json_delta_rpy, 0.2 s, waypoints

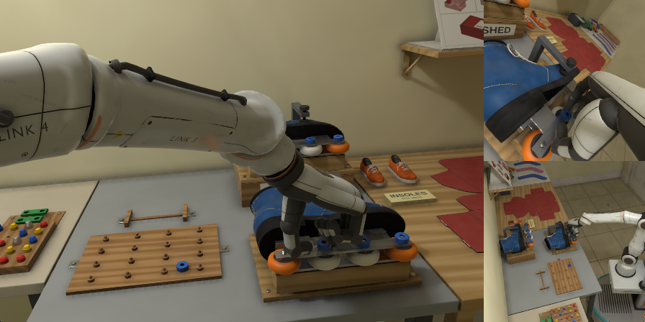R 501 -237 93, 1 -1 -100, 57 -82 1, 16, tips 25 42 155, 24 97 158, 9 62 105, -14 57 94, -31 56 84. Base. Camera -110 -239 516, 90 20 -38, 19 -98 -5

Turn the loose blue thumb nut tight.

{"arm": {"position": {"x": -5.0, "y": -20.2, "z": -1.1}, "rotation": {"roll": 0.4, "pitch": 0.2, "yaw": -0.3}, "grip": 0.09, "thumb": {"thumb_x": 0.6, "thumb_y": 0.9, "thumb_z": -0.6}, "index": {"index_x": 0.4, "index_y": -6.0, "index_z": -1.6}, "middle": {"middle_x": -0.1, "middle_y": 0.3, "middle_z": -0.6}, "ring": {"ring_x": 0.0, "ring_y": 0.0, "ring_z": -0.1}, "little": {"little_x": 0.4, "little_y": 0.1, "little_z": -0.8}}}
